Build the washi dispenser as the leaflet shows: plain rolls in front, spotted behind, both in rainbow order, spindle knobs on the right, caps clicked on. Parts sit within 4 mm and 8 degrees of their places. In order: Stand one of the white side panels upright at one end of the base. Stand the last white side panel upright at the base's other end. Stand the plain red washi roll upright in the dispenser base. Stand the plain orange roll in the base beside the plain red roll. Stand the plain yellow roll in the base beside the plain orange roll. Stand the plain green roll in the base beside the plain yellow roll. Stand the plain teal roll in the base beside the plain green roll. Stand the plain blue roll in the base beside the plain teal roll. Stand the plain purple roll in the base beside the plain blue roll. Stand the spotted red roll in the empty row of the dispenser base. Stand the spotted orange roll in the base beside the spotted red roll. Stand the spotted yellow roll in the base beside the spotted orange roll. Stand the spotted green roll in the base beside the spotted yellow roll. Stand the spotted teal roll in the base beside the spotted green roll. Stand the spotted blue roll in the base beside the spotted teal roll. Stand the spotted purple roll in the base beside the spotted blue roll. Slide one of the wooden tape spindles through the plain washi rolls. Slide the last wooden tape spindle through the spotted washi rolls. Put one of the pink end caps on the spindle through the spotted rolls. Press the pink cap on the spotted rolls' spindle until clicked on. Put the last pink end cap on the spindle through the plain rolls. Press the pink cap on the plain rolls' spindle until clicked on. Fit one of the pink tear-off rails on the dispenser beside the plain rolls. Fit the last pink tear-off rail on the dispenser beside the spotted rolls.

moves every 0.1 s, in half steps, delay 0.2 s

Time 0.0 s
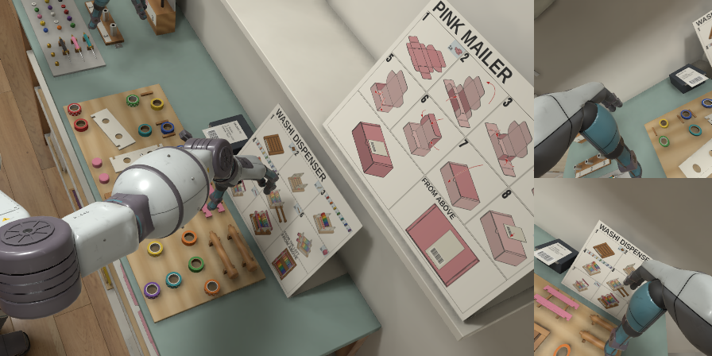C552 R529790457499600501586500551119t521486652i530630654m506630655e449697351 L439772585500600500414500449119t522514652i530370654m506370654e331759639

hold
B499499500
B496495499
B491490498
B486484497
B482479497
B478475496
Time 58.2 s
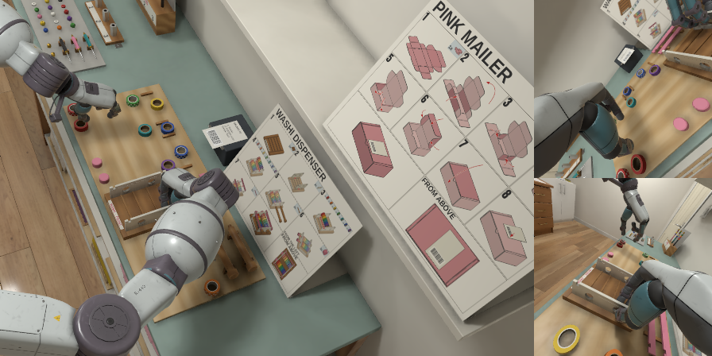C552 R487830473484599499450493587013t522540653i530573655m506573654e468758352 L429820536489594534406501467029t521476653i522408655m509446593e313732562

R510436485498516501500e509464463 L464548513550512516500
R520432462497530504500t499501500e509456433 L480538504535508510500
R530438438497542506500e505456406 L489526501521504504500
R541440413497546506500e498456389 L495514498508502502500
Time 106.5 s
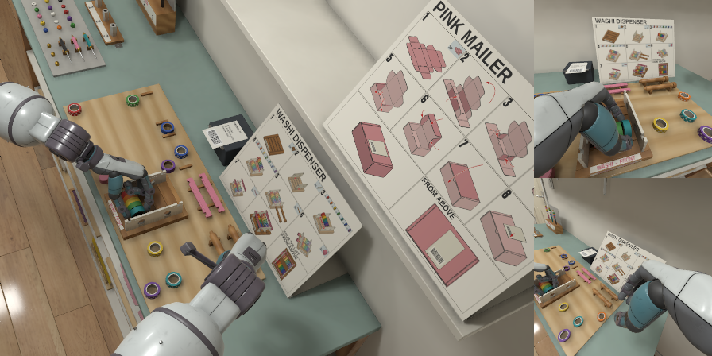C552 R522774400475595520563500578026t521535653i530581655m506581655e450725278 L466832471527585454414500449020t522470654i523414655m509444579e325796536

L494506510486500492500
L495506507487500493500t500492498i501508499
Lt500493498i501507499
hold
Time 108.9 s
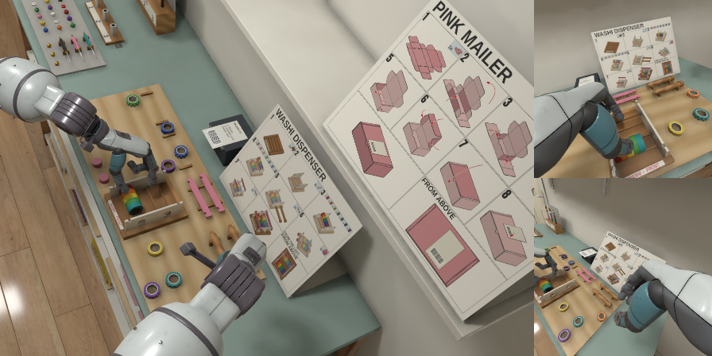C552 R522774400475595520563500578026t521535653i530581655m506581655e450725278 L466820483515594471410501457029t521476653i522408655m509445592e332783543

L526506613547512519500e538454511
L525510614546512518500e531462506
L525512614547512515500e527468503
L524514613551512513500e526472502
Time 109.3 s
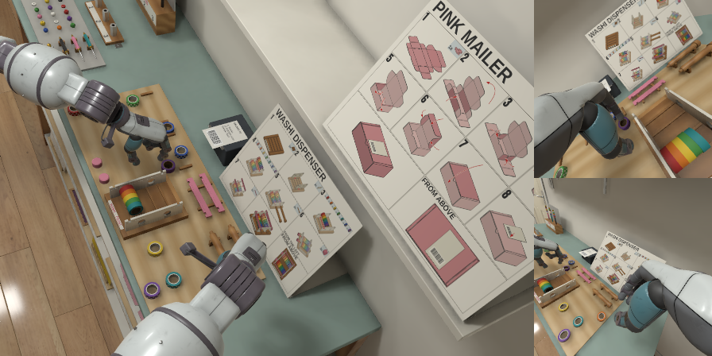C552 R522774400475595520563500578026t521535653i530581655m506581655e450725278 L471821507499600505406501466029t521476653i522408655m509446593e342772546

L523520608552512512500
L523524599554514511500
L521530587556514510500
L514536563553514509500
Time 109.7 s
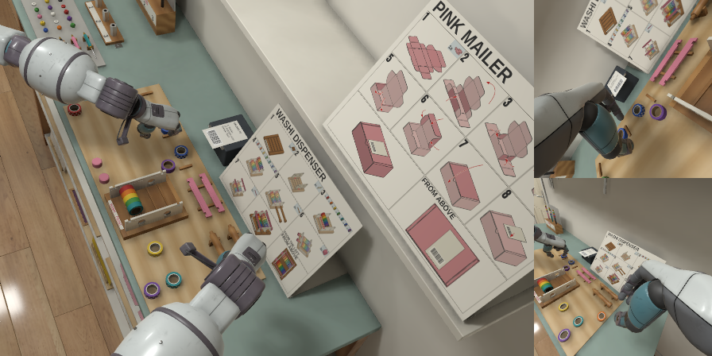C552 R522774400475595520563500578026t521535653i530581655m506581655e450725278 L475824532490592539403501474029t521476653i522408655m509446593e348766546

L511538540548512508500e522508486
L505534518534510504500
L503526505519506501500
L500516500507502501500
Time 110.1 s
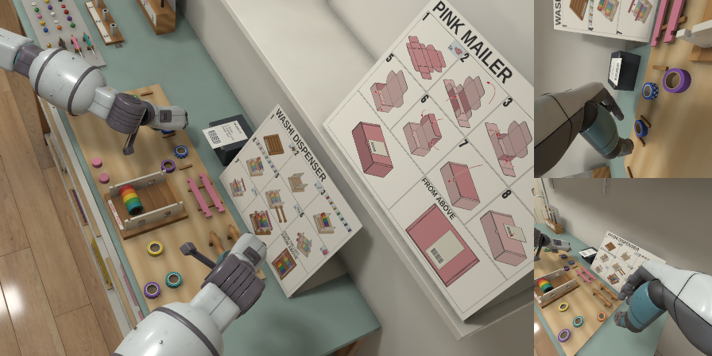C552 R523774400475595520563500578026t521535653i530581655m506581655e450725278 L478829548489571570401500484029t521476653i522408655m509446593e353767544

hold
hold
hold
hold
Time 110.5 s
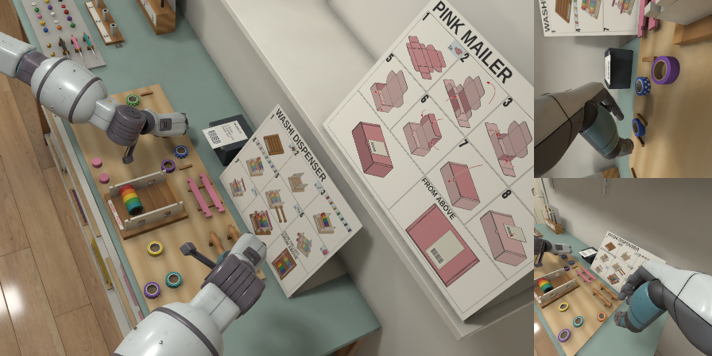C552 R522774400475595520563500578026t521535653i530581655m506581655e450725278 L479833549490564576401501486029t521476653i522408655m509446593e354768543

L500510500
L500520500
L500532500
L501536502
L500532500
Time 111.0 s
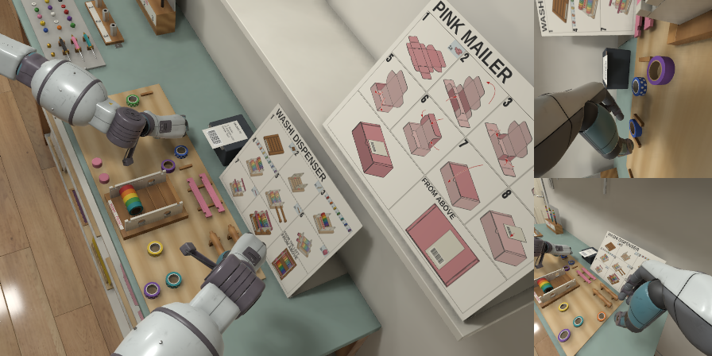C552 R522774400475595520563500578026t521535653i530581655m506581655e450725278 L479835549490564576401501486029t521476653i522408655m509446593e354769542

L500520500
hold
L500502500
hold
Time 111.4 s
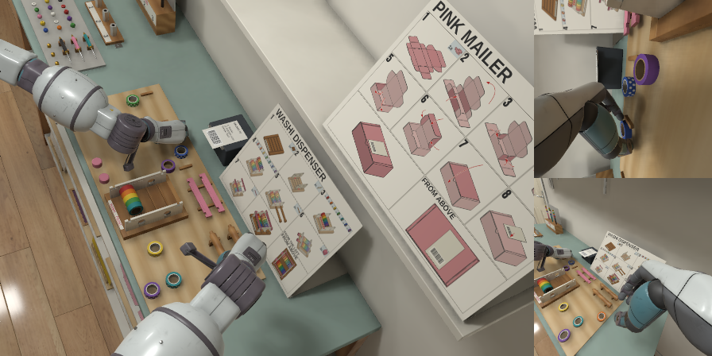C552 R523774400475595520563500578026t521535653i530581655m506581655e450725278 L479841549490564576401501486029t521476653i522408655m509446593e354772541

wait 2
Lt500497500i501505500
Lt500495500i501507500
hold
Lt500496500i500507500
Lt500501500i500504500
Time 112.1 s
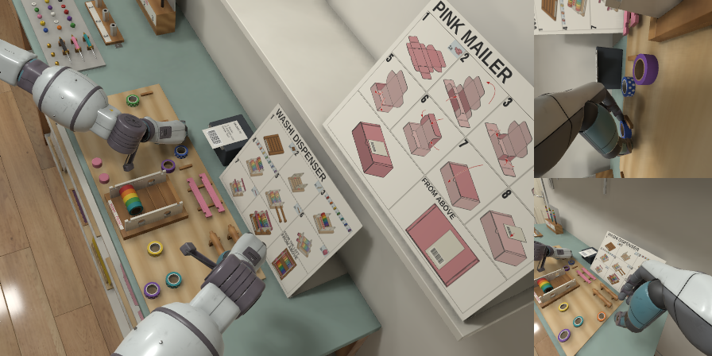C552 R522774400475595520563500578026t521535653i530581655m506581655e450725278 L479841549490564576401501486025t521474653i522412655m509446593e354772540

Lt501497500i501506499m500500499
Lt501491498i502509497m500500496
Lt501486497i502512496
L500498500m500500496
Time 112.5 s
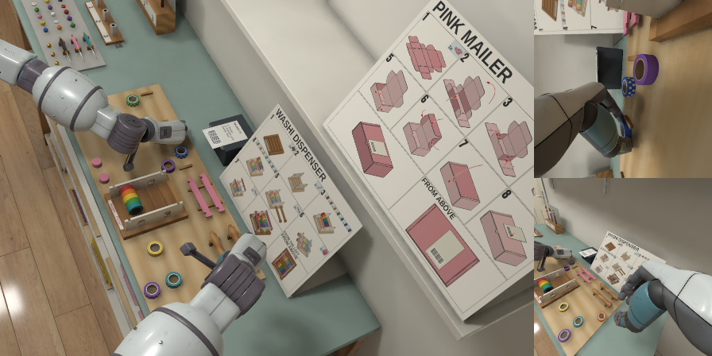C552 R522774400475595520563500578026t521535653i530581655m506581655e450725278 L479841549490564576401501486022t521473653i523416655m509445592e354772540

L500490500t501489498i501511498m500500496
L498470492t501494499i501506499m500500496e500482509
L497446479m500500496e501474513
L494432456492498498500i501507499m500500496e500474512
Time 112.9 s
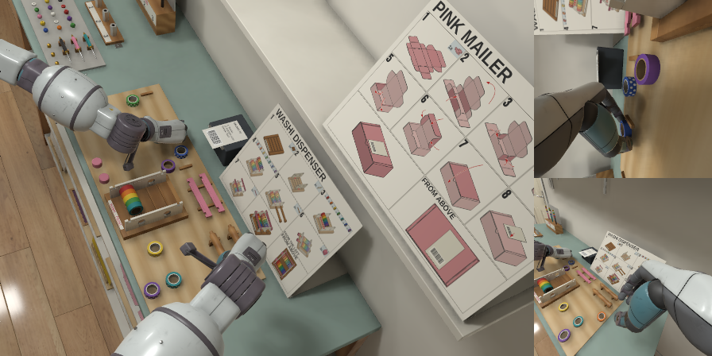C552 R523774400475595520563500578026t521535653i530581655m506581655e450725278 L479839549490564576401501486020t521471653i523416655m509445587e354772541

L488432429478494498500t501492499i501509499m500500496e499482510
L487436407465490494500t500490498i501511498m500500496e498488505
L486450391450488493500t500489498i501512497m500499497e497502502
L484462385444486490500t501487498i502513497m500499498e492510498
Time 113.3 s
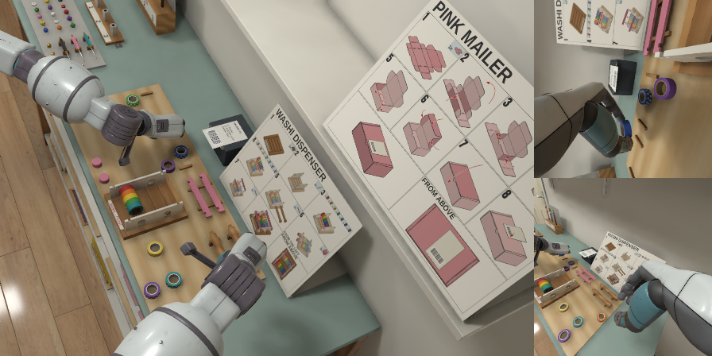C552 R522774400475595520563500578026t521535653i530581655m506581655e450725278 L477826538490571569401502484020t522471653i523416655m509445582e354767543

L481474383441486489500t501485497i502514496e488520495
L480480381440486487500e485528494
L479486379441486485500e480538493
L479492379440484483500i502513497e474546489
